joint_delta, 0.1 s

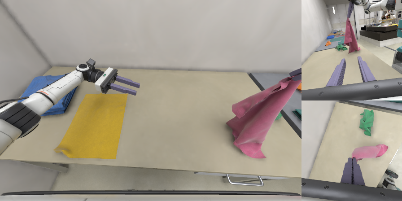R joints 117 84 -76 122 -84 106 115, 389 -397 1187, 42 -6 -90, -89 -22 -40, 3. L joints 61 29 -62 48 143 -89 -98, 525 72 1002, -25 -95 -18, -97 26 0, 40. Torso joints 403. Base. Head 0 50. Camera 147 0 1367, 64 0 -77, 0 -100 0

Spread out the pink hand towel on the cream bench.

R541495459500509493493502 B500500500
